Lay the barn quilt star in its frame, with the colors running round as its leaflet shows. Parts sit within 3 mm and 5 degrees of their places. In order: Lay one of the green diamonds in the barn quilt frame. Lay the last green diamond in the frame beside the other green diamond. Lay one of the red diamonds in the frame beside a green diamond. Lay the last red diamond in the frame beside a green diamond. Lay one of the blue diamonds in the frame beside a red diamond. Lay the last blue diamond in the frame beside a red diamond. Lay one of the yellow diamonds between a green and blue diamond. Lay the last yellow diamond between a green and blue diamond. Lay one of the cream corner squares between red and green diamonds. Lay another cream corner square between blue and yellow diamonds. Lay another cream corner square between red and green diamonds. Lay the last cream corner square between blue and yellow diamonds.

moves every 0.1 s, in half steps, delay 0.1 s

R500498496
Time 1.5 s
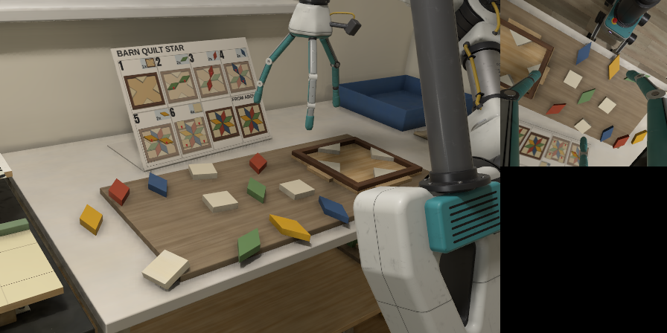C525 R530578492500600500417500444175t500404700i583548700m417548700e614531509

B500505500
B499517500
B499533500
B498547500
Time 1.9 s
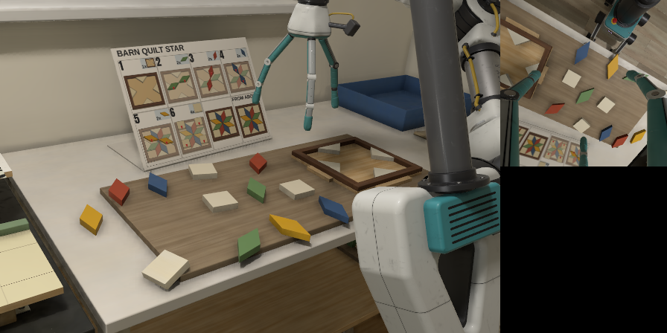C525 R528578491499600499417499444175t500404700i583548700m417548700e612531508

B498555500
B498555500
B498548500
B498535501
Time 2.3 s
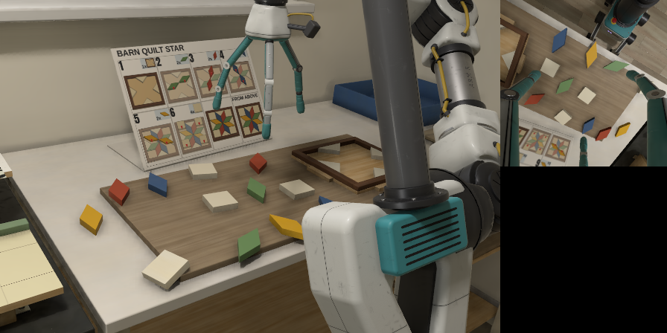C525 R510578477500600500417500444175t500404700i583548700m417548700e593530495

B499518501
hold
hold
hold
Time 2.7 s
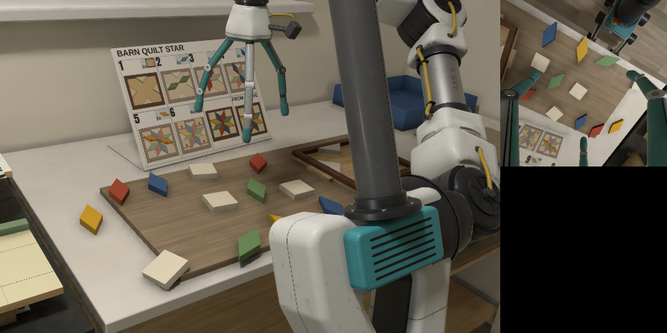C525 R502578472500600500417500444175t500404700i583548700m417548700e588531490

hold
hold
hold
hold
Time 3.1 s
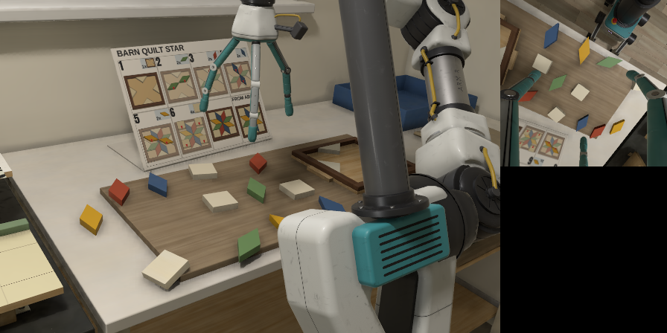C525 R504578473500600500417500444175t500404700i583548700m417548700e588531490

hold
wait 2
R500500498
Re502500502
Re504494502
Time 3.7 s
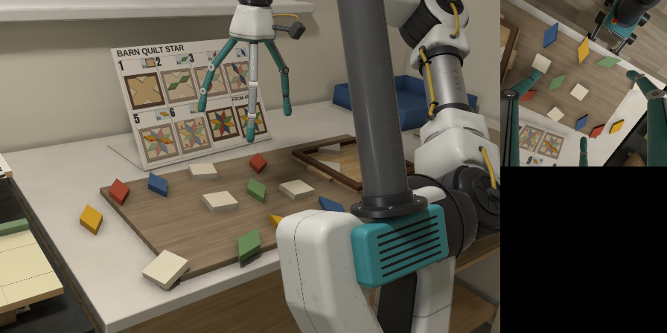C525 R503578472500600500417500444175t500404700i583548700m417548700e587531490

R498500496e506486497
Re508480495
Re510478495
Re511472493
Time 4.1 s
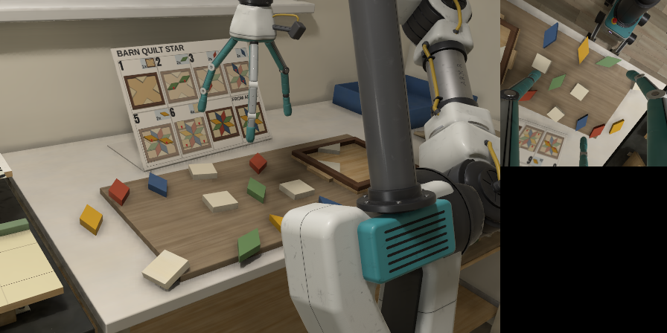C525 R503578472500600500417500444175t500404700i583548700m417548700e588528489

R500500498e511470493
Re511466491
R500500498e511468491
Re509470493
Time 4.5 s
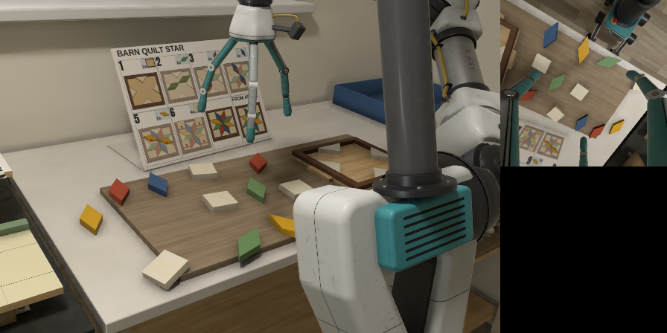C525 R503578472500600500417500444175t500404700i583548700m417548700e589523487

R500498496e509470493
R500496496e507474493
Re508478495
hold
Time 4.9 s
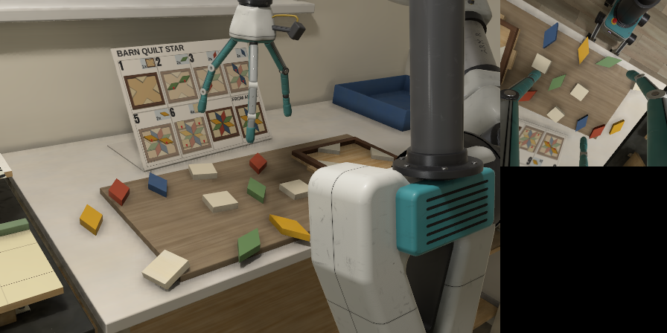C525 R503578472500600500417500444175t500404700i583548700m417548700e590517485

hold
hold
hold
hold
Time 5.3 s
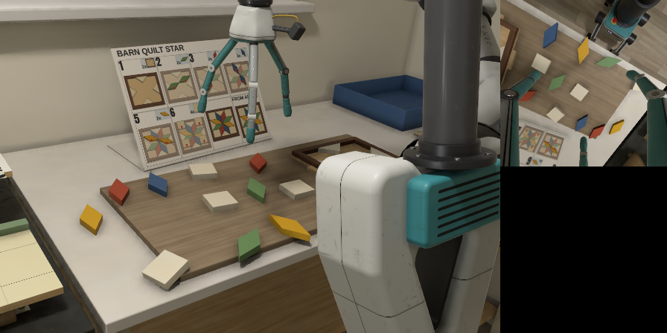C525 R503579472500600500417500444175t500404700i583548700m417548700e591515485

hold
R501494494500488500500t500504500i497498500m503498500
R501496490500476500500t500509500i492495500m508495500
R502496484500462500500t500512500i490494500m510494500
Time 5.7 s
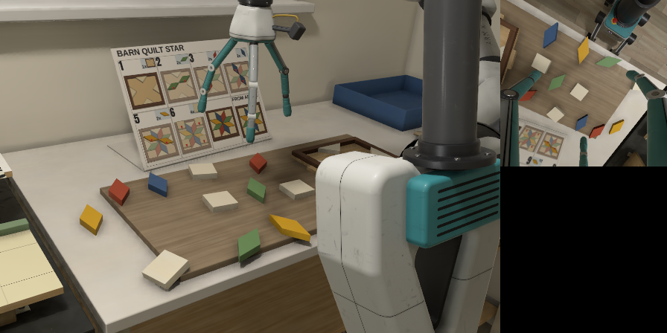C525 R503578472500600500418500443175t500405700i582547700m418547700e591515485

R502498478500454500500t500511500i490495500m510495500
R503496474502450500500t500511500i490495500m510495500
R503498472502448500500t500511500i491495500m509495500
R505498469500446500500t500511500i491494500m509494500e500504502
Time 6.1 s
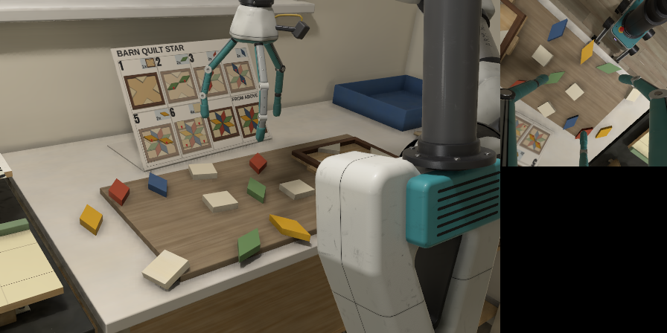C525 R504578470500600500433500426145t500421700i568540700m432540700e591517486

R505498467500446500500t500511500i491494500m509494500e500504502
R505498467500446500500t500511500i490494500m510494500e498508504
R505496467500448500500t500511500i490495500m510495500
R503498470500448500500t500511500i490495500m510495500
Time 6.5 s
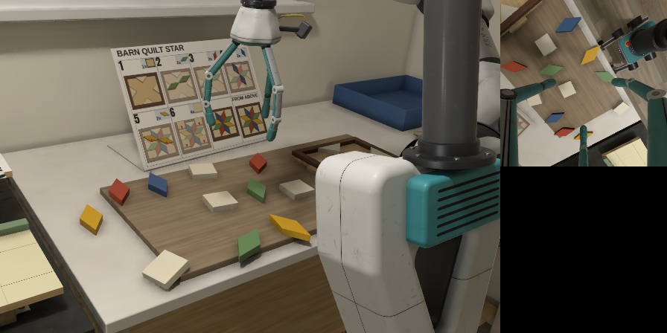C525 R504578465500600500458500409115t500436700i556532700m444532700e590517486

R503498470500448500500t500511500i490494500m510494500
R503502470500446500500t500511500i490494500m510494500
R505506467500446500500t500511500i490494500m510494500
R505514469500446500500t500508499i490494499m510494499
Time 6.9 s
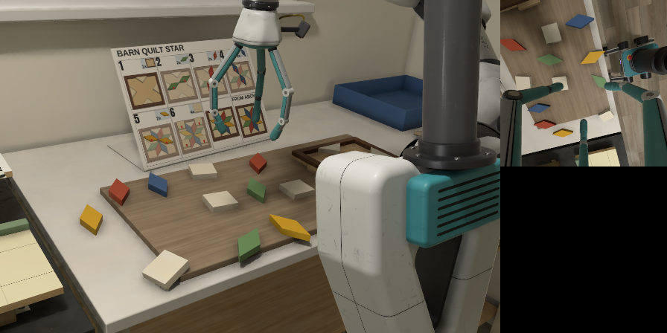C525 R505578461500600500486500401085t500452700i543525700m457525700e589519487

R505524469500446500500t500501500i499499500m501499500
R503536470500446500500t500504499i495497499m505497499
R503546470500448500500t500500501i501501500m499501500
R503554470500448500500t500500501e493530513
